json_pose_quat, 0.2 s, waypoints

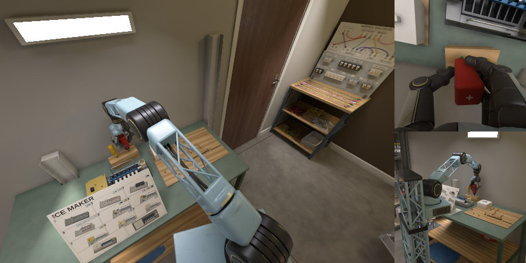R 822 495 166, -3 5 -100, -46 89 6, 36, tips 0 -23 174, 30 18 176, 0 36 180, -30 18 176. Base. Camera 21 184 929, 70 -17 -69, -24 -97 0
{"arm": {"position": [0.822, 0.495, 0.166], "rotation": [0.007, 0.235, -0.971, -0.030], "gripper": 0.036, "thumb": [0.000, -0.023, 0.174], "index": [0.030, 0.018, 0.176], "middle": [0.000, 0.036, 0.180], "ring": [-0.030, 0.018, 0.176]}, "base": [0.000, 0.000, 0.000]}

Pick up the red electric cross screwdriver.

{"arm": {"position": [0.822, 0.495, 0.192], "rotation": [0.006, 0.235, -0.971, -0.029], "gripper": 0.020, "thumb": [0.000, -0.013, 0.170], "index": [0.030, 0.020, 0.176], "middle": [0.000, 0.015, 0.174], "ring": [-0.030, 0.020, 0.176]}}
